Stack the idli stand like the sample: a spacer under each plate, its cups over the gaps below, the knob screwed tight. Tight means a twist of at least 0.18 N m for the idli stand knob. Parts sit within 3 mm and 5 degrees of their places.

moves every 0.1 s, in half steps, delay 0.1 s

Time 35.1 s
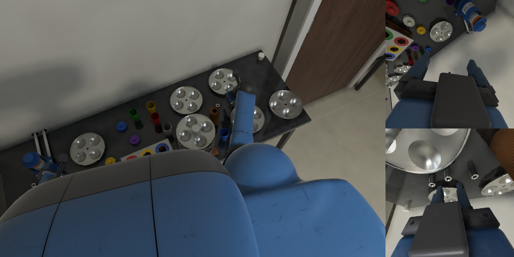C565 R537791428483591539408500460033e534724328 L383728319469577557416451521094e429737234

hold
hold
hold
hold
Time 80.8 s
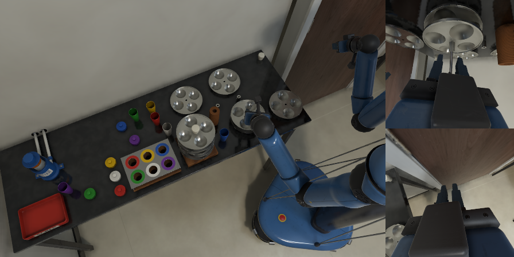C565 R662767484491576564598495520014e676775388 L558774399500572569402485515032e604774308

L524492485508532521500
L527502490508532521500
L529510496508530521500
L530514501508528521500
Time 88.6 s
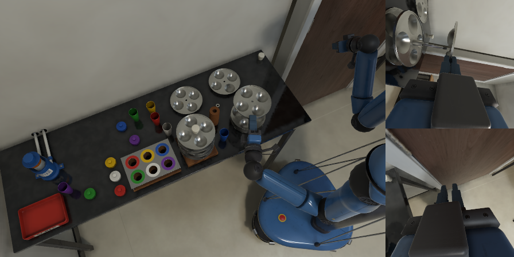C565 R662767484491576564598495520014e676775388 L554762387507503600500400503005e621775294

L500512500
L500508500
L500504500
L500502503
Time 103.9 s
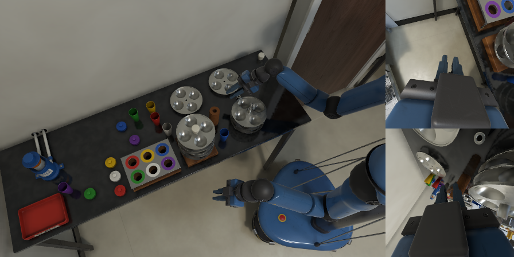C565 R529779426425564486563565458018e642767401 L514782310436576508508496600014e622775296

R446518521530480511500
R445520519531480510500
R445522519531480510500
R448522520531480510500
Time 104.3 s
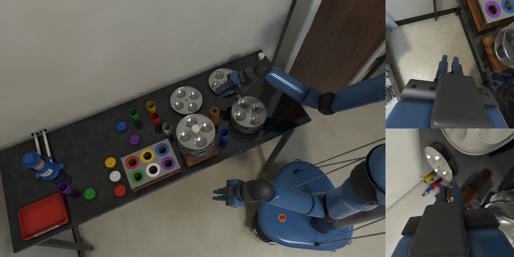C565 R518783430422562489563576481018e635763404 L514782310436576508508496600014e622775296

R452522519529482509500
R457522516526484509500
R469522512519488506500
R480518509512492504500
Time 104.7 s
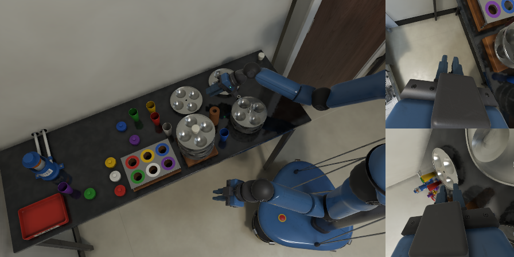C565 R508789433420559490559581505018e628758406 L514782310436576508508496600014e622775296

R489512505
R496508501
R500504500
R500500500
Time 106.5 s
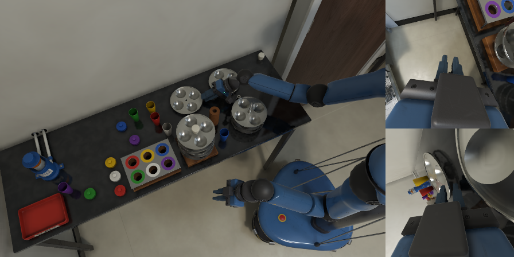C565 R503800434420559490558581506018e622753408 L514782310436576508508496600014e622775296

R485502496
R492502499500500500482
R496502501
hold
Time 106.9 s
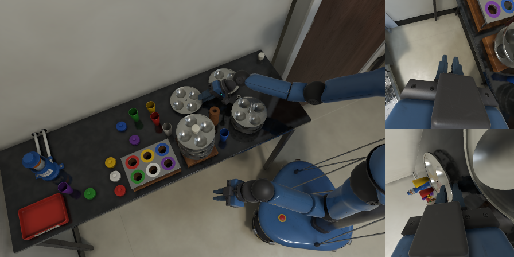C565 R500801433420559491559581507018e620751408 L515782310436576508509496600014e622775296

hold
hold
hold
hold
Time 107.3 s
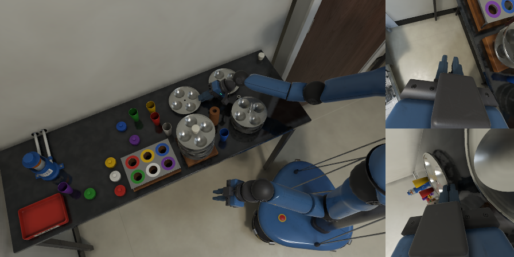C565 R500801433420559491558581507005e619751408 L514782310436576508508496600014e622775296

hold
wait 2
R500486500499500508500
R499474498498500518500
R499462498497500527500
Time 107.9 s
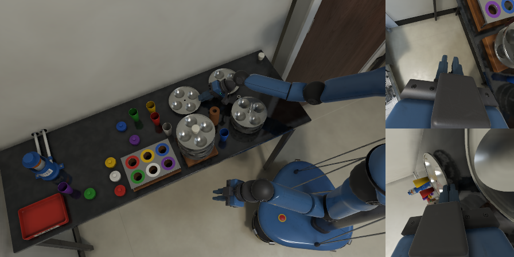C565 R499798433416554490553584506005e621753408 L514782310436576508508496600014e622775296

R499456498497500531500
R500450500497500534500
R500448500497500537500
R499446498496500540500
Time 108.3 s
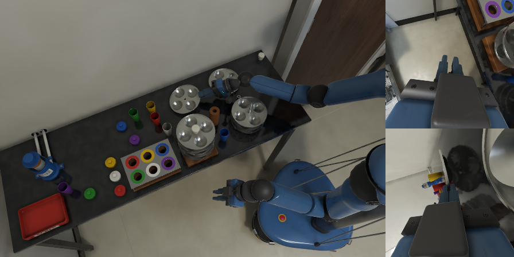C565 R499790433407535489534594504005e627757407 L514782310436576508508496600014e622775296

R502444499495500538500
R519444496497496524500
R539442492500490510500
R564446484499484506500
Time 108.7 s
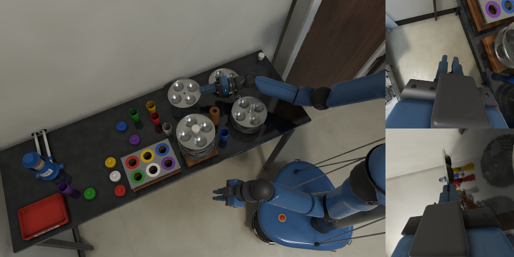C565 R502778432402514487514599502005e633761406 L514782310436576508508496600014e622775296

R586452476497478507500
R598460475497474507500
R599464477497472507500
R598468475497474507500
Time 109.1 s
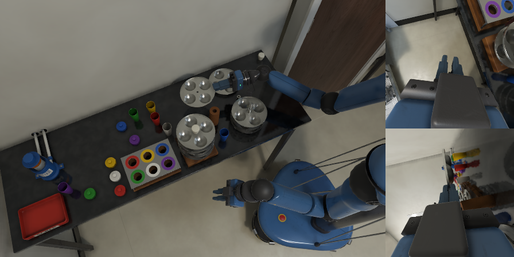C565 R521768428405510470510599503005e646768404 L514782310436576508509496600014e622775296

R599468474497474507500
R601468473497474507500
R600468476497474507500
R602468475496472505500
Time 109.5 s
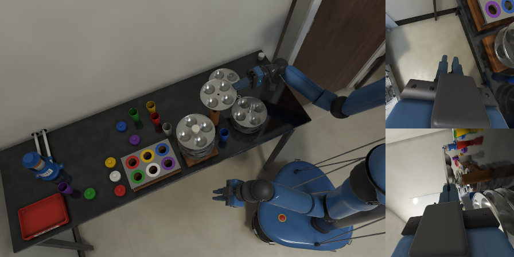C565 R543761422412506453505600503005e657772401 L514782310436576508509496600014e622775296

R600472476496472505500
R593480479496476505500
R578490482495480503500
R555504488497486502500
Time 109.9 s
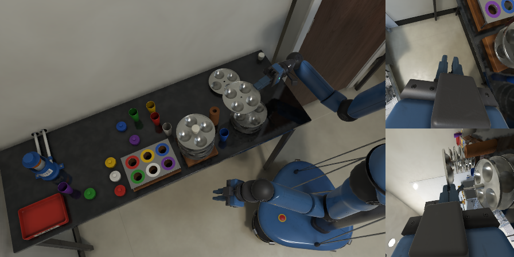C565 R564756418422502437501600501005e664773398 L514782310436576508509496600014e622775296

R534514493497492502500
R515516497
R503512498
hold
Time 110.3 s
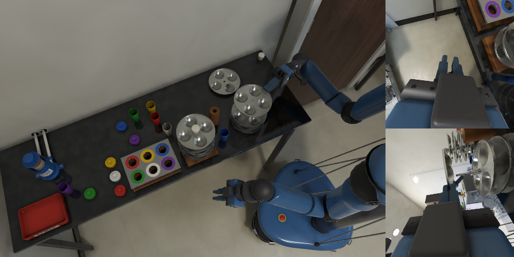C565 R570759416425500434500600500005e666774397 L514782310436576508508496600014e622775296

R500500500
hold
hold
R500504500500500500500
R500512500
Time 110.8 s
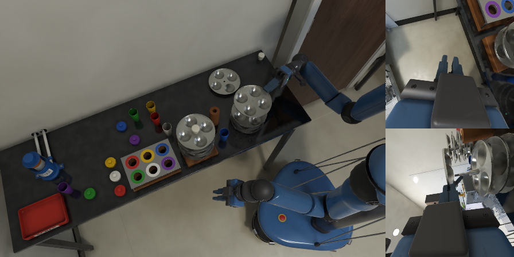C565 R570760416425500434500600500005e666774397 L514782310436576508508496600014e622775296

R500514500502500499500
R501514502
R501510502
R500508500
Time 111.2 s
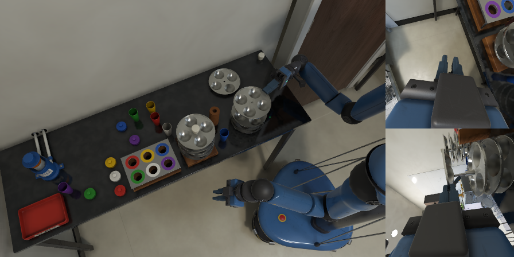C565 R570763417425501433501600501005e666774397 L514782310436576508508496600014e622775296

R499504498
R498504497
R500502497
R503502500
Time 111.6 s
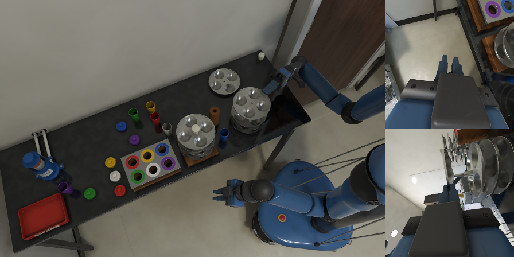C565 R570764416425501434501600501005e666774396 L514782310436576508508496600014e622775296

hold
R501500502500500500500
R501500502
R498502501
R499506498
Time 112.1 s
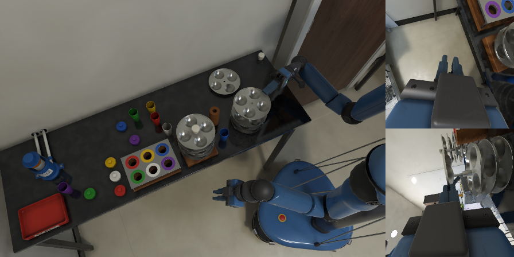C565 R570764417425502434501600501005e666774396 L514782310436576508508496600014e622775296

R500506497
R502504499
hold
hold
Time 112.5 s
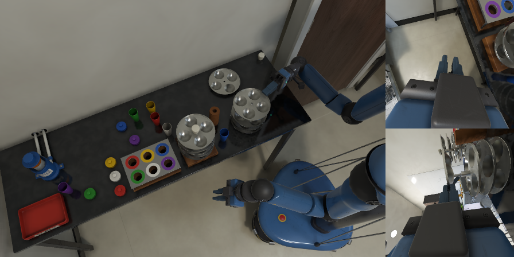C565 R570766416425502434501600501005e667774396 L514782310436576508508496600014e622775296

hold
R500514500
R500528500
R500534500
R500532500
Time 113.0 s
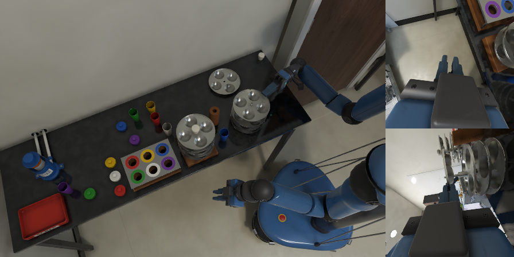C565 R570770417425502434501600501005e667774396 L514782310436576508508496600014e622775296

R500526500
R502520499500500500510
R502510499500500500509
hold
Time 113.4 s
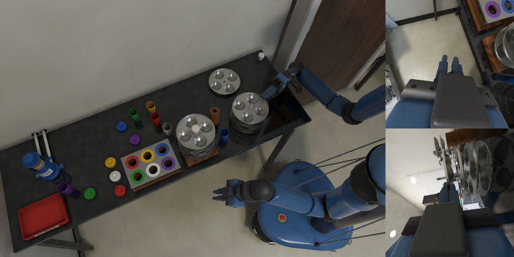C565 R570775416425502434501600501005e667774396 L514782310436576508508496600014e622775296

hold
hold
R503500505
R510500510
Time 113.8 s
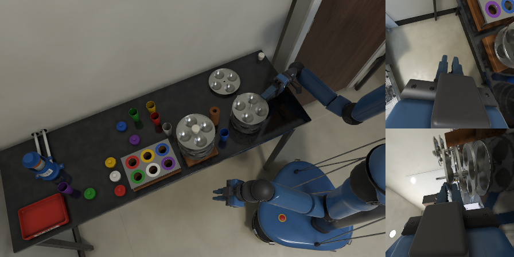C565 R570775417425502434501600501014e667774396 L514782310436576508508496600014e622775296

R516500513
R516498513
R511498509
hold
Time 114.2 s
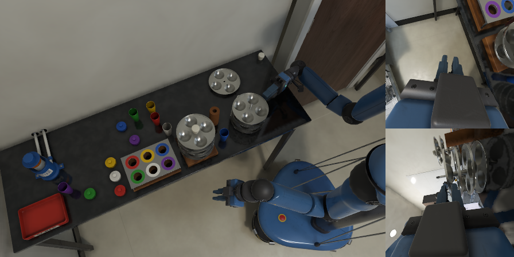C565 R573775419425502434501600501014e667774396 L514782310436576508508496600014e622775296

hold
hold
R504468502
R509434506
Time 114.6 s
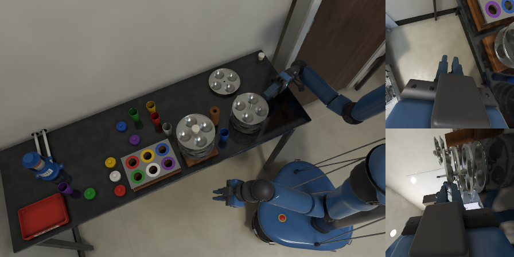C565 R574772420425502434501600501014e667774396 L514782310436576508508496600014e622775296

R506428505
R504440502
R501464502
hold
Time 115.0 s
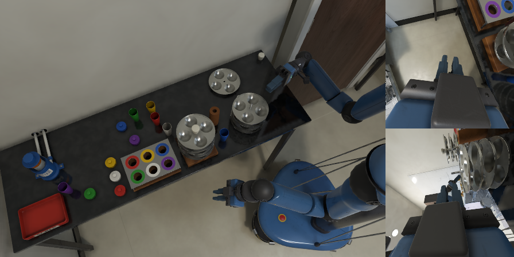C565 R575760421425502434502600501014e667774398 L514782310436576508508496600014e622775296

R500498500
hold
B500499499
B501492489
B502480472
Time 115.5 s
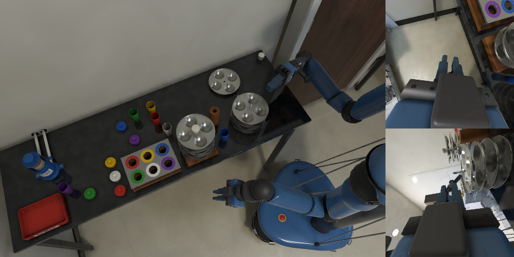C565 R575760421425502434502600501014e668774399 L514782310436576509509496600014e622775298

B502469457
B502465451
B502468457
R503498500 B502480472
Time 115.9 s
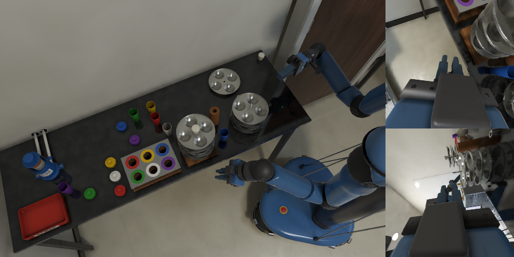C565 R595760443417501444501600500014e685774409 L520782341438576517522496598014e626775315

hold
hold
hold
hold
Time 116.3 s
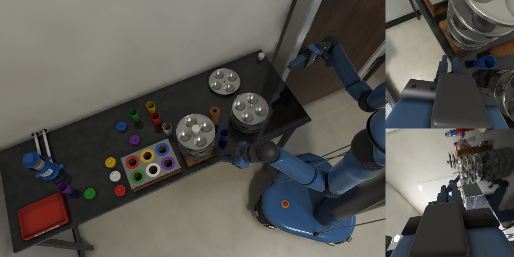C565 R600760447416502446502600501014e687774409 L522782347438576519524496597014e626775317

hold
hold
hold
hold
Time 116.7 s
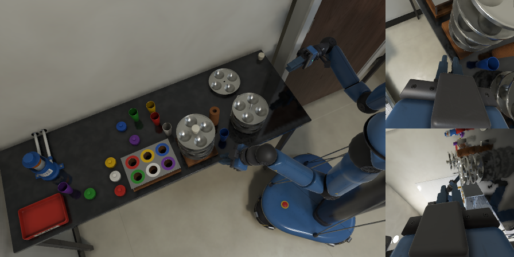C565 R600760448415501447501600500014e687774410 L523782348438576519525496597014e626775317

hold
hold
R488506496494500492500
R475512496490500483500
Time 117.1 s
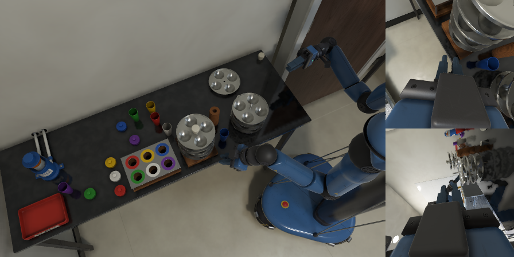C565 R599760447416502447502600500014e687774410 L522782347438576519525496597014e626775317

R465514493485502476500
R462516488484504470500
R459518487483504468500
R460520489483504468500
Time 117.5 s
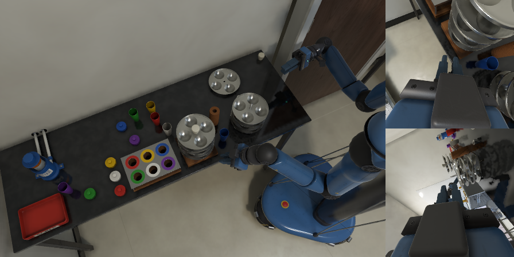C565 R592764445416513447522597489014e684773411 L522782348438576519525496597014e626775317

R463520489484506470500
R463520489484506470500
R463518489482508471500
R461518490484508470500
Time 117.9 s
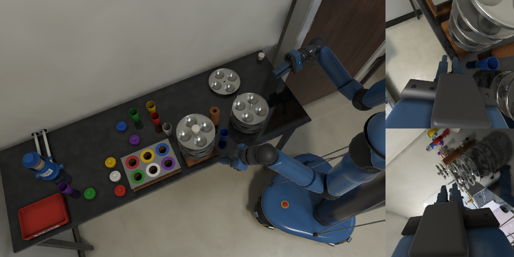C565 R583768442418525448543587475014e680772413 L522782348438576519525496597014e626775317

R461520490484510470500
R462518488484510470500
R463520489484512470500
R464518491484512470500
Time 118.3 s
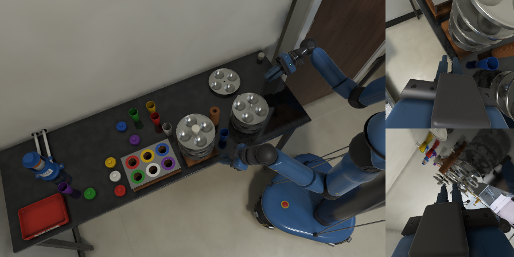C565 R574772440422537450559571461014e674771415 L522782348438576519525496597014e626775317

R463518489485514469500
R461518490486514470500
R463518489486516473500
R463518489486516473500
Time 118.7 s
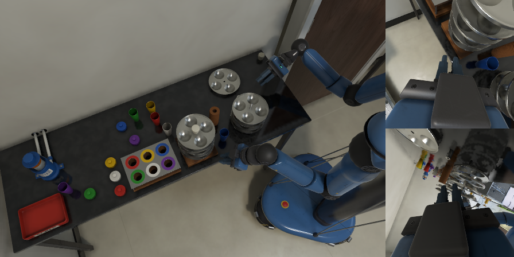C565 R566777438427549453568551447014e668769417 L522782348438576519525496597014e626775317

R463518489486516470500
R463518489486518470500
R464520491488518472500
R464520491489520474500
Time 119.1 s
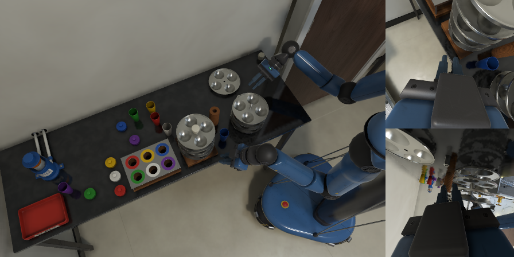C565 R558781435433560456569530434014e660765418 L522782348438576519525496597014e626775317

R464518491490520473500
R464520491490520473500
R467522491490520475500
R473524492492520479500
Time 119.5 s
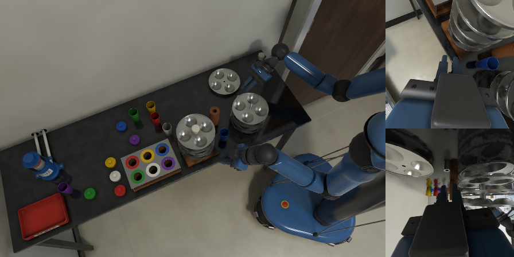C565 R550786433440569461562510422014e652761418 L522782348438576519525496597014e626775317

R478524493494516485500
R485522496498510490500
R492512499499504496500
R497504500
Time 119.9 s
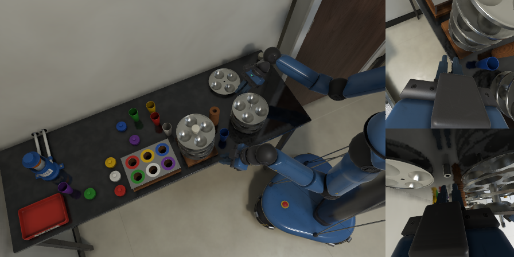C565 R545791432444574464555500416014e649759418 L522782348438576519525496597014e626775317

R500502500500500500500
R502500499
R503502500500500500520
R503516500
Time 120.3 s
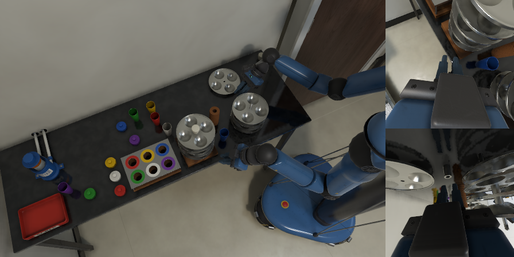C565 R545791432444574464555500416014e649759418 L522782348438576519525496597014e626775317

R503532500
R503538500
R501532502
R501536502
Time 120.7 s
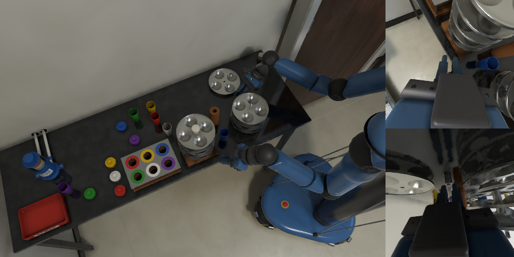C565 R546795432443574463555501416014e650760418 L523782347438576519525496597014e626775317

R501542502499500496485
R502542499
hold
R500496500
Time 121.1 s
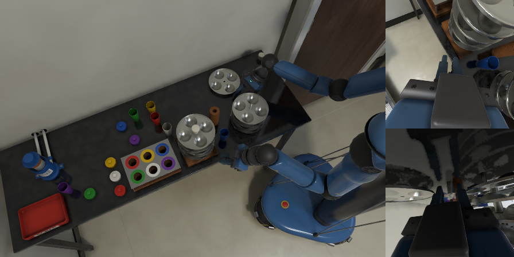C565 R545801432444574463555499416029e650760418 L522782348438576519525496597014e626775317

hold
hold
hold
hold
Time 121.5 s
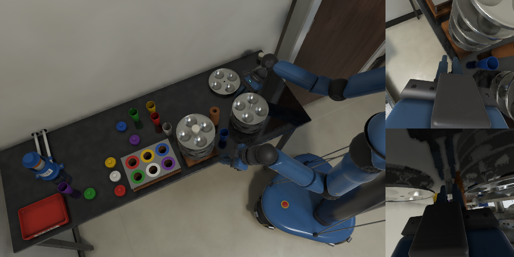C565 R546801432444574463555500416016e650760418 L523782347438576519525496597014e626775317

hold
hold
R501498502
hold
